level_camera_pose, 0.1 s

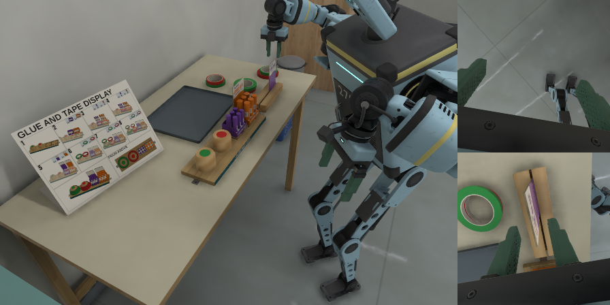R 186 629 1450, 3 100 2, 91 -2 -42, 34. L 231 547 558, -19 98 -7, -18 3 98, 110. Base. Camera 833, -2 64 77, 100 3 0
R547657613503600502591498458034 L558637390481598493482503598110 B500500500

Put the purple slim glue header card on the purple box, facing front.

R547661612503600502590498457034
